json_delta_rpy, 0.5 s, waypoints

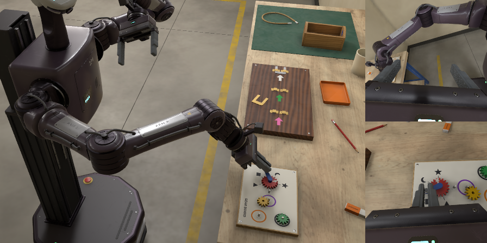R 750 -141 900, 71 4 -70, 6 -100 0, 7. L 317 -6 1159, 19 -84 -51, -91 5 -42, 110. Camera 666 -985 1785, -16 74 -65, 98 20 0

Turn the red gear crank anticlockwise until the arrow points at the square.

{"right": {"position": {"x": -18.0, "y": -16.7, "z": -0.8}, "rotation": {"roll": -0.1, "pitch": 0.2, "yaw": 0.1}, "grip": 0.04}, "left": {"position": {"x": -0.3, "y": 0.1, "z": 0.1}, "rotation": {"roll": 0.0, "pitch": -0.1, "yaw": 0.0}}}
